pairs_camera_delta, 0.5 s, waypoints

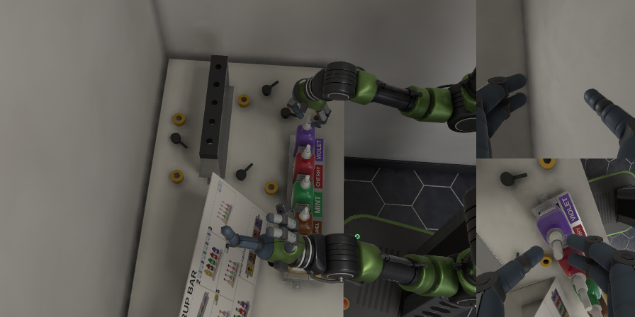R 190 -112 1490, 8 41 91, 90 37 -25, 25, tips 0 -22 146, 12 20 146, -12 21 146. L 20 114 889, -48 -37 -79, -88 18 45, 63, tips 0 41 146, 12 -40 147, -12 -40 146. Base. Camera 1548, -1 -41 -91

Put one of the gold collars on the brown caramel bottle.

R: position x=+30 y=-41 z=+1 rotation rx=+0.5 ry=+1.9 rz=+8.2 thumb thumb_x=+0 thumb_y=+0 thumb_z=+0 index index_x=+0 index_y=+0 index_z=+0 middle middle_x=+0 middle_y=+0 middle_z=+0 | L: position x=+0 y=+0 z=+0 rotation rx=+0.0 ry=+0.1 rz=+0.0 thumb thumb_x=+0 thumb_y=+0 thumb_z=+0 index index_x=+0 index_y=+0 index_z=+0 middle middle_x=+0 middle_y=+0 middle_z=+0 | base forward=+0 left=+0 turn_left=+0.0
